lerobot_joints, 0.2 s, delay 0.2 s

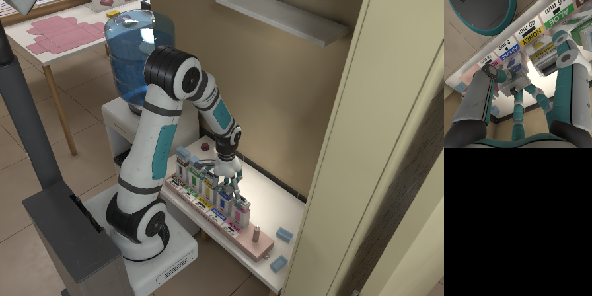R joints -13 22 128 -1 30 10, 453 92 164, 0 -1 -100, 100 7 0, 25, tips 0 -23 145, 89 -29 145, 11 17 145, -10 16 145, -89 -29 145. Torso joints 785. Base. Camera -191 -551 1185, 51 53 -68, 74 -68 3
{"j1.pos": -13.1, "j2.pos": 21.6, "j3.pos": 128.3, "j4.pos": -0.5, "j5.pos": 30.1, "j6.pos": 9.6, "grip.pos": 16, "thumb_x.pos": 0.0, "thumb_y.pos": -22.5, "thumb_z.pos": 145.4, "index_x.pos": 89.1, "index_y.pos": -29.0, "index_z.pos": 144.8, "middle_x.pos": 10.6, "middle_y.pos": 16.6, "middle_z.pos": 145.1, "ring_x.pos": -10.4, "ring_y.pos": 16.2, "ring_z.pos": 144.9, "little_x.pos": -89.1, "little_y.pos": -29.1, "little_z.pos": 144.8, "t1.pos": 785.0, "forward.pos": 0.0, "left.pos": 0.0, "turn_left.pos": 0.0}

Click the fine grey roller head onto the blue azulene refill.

{"j1.pos": -13.2, "j2.pos": 24.0, "j3.pos": 128.3, "j4.pos": -0.8, "j5.pos": 27.8, "j6.pos": 10.0, "grip.pos": 6, "thumb_x.pos": 0.0, "thumb_y.pos": 10.4, "thumb_z.pos": 121.5, "index_x.pos": 89.6, "index_y.pos": -29.0, "index_z.pos": 144.7, "middle_x.pos": -5.4, "middle_y.pos": -7.7, "middle_z.pos": 125.9, "ring_x.pos": 6.1, "ring_y.pos": -7.3, "ring_z.pos": 126.2, "little_x.pos": -89.1, "little_y.pos": -29.1, "little_z.pos": 144.8, "t1.pos": 784.3, "forward.pos": 0.0, "left.pos": 0.0, "turn_left.pos": 0.0}
